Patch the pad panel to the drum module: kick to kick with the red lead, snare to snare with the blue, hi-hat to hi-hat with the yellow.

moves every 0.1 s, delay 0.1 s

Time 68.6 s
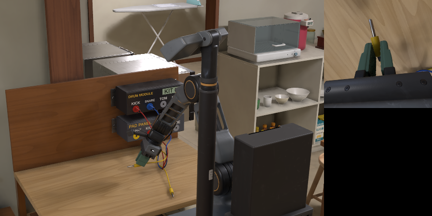C519 R476724738452588507492487599012e532626678

R497489528505523497500
R498491524505520497500
R499493521505518497500
R499494519505517498500
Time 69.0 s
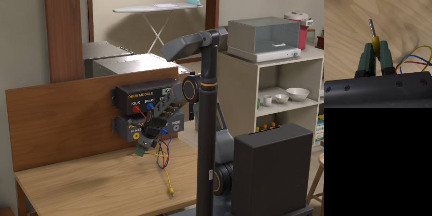C519 R475718750464588530525478594012e531626677

R500495519505517498500
R501496518505516498500
R501497518506515498500
R502498518507515498500
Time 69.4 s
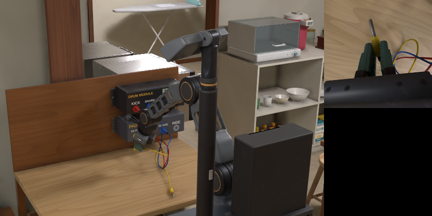C519 R475716758475586544545471584012e528627678

R503499518508515498500
R503499519509515497500
R504500521510516496500
R504501523512516495500
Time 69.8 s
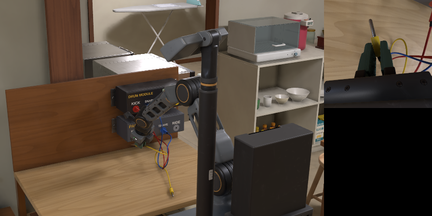C519 R476715766489582557561460569012e525630680

R504501524512516495500
R505501522511514495500
R505501519509512495500
R503501512506507497500
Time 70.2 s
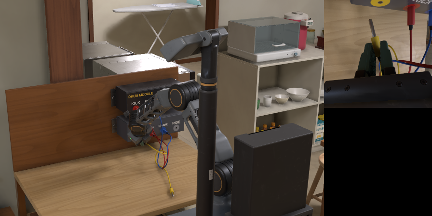C519 R478716776509571569570446547012e519636685

hold
hold
hold
R498499500502498501500
